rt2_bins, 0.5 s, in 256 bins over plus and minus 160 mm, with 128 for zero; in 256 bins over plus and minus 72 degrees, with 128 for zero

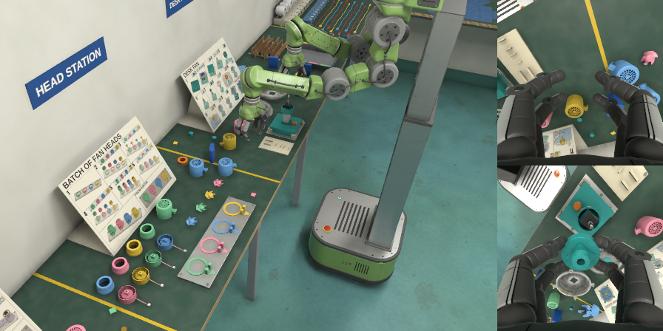R 431 64 219, 0 0 -100, 73 68 0, 34, tips 19 -24 146, 18 26 146, -18 26 146, -18 -24 146. L 482 398 148, 0 0 -100, 39 92 1, 39, tips 19 28 146, 18 -28 146, -18 -28 146, -18 28 146. Base. Camera -54 1752 1197, 28 -71 -64, -92 -39 3

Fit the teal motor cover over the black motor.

0 123 151 119 128 128 128 216 128 128 128 129 128 128 129 128 128 129 128 128 128 128 128 128 128 128 175 128 128 128 128 128 128 128 128 128 128 128 128 128 128 128
